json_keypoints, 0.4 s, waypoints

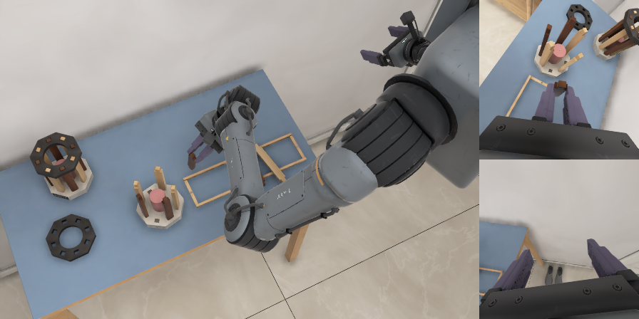R 317 -264 287, 77 -14 -62, -6 -99 15, 94. L 455 279 188, 22 54 -81, 97 -5 23, 20. Base. Camera -79 687 1493, 30 -33 -90, -70 -71 2
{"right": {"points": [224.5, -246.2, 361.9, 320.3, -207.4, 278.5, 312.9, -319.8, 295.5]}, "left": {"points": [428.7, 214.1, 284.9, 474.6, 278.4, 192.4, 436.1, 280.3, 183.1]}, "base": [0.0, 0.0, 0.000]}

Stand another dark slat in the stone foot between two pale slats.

{"right": {"points": [224.7, -246.0, 361.9, 320.5, -207.1, 278.5, 313.2, -319.5, 295.4]}, "left": {"points": [459.8, 260.4, 266.6, 478.0, 333.5, 172.7, 458.1, 335.7, 172.7]}, "base": [0.0, 0.1, 0.000]}
